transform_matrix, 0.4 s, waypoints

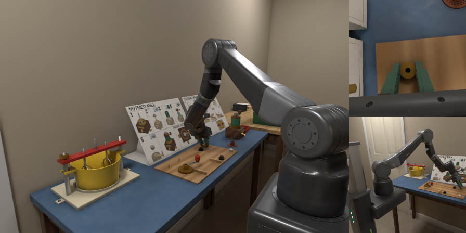R 598 -423 27, 1 -50 -86, -100 -1 0, 24. Base. Camera 33 582 434, 60 -77 -21, -79 -61 0
matrix: 0.004 -1.000 0.008 0.598 -0.865 -0.008 -0.502 -0.423 0.502 -0.005 -0.865 0.027; gripper: 0.024
base: 0.000 0.000 0.000

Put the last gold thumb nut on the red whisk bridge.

matrix: 0.006 -1.000 0.006 0.598 -0.866 -0.008 -0.501 -0.423 0.501 -0.002 -0.866 0.046; gripper: 0.000
